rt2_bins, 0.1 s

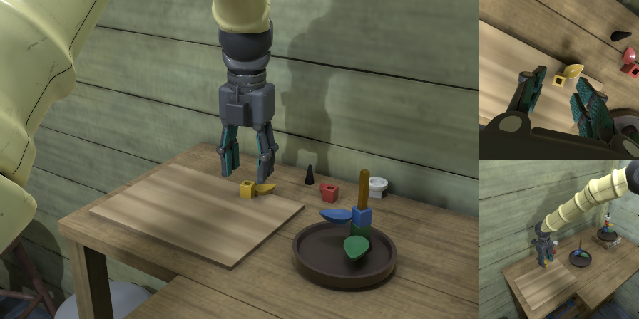R 824 -36 868, 0 0 -100, 11 -99 0, 52. Camera 13 -518 1331, 77 47 -43, 52 -86 -2

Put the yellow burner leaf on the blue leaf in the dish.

0 128 128 122 128 128 130 136
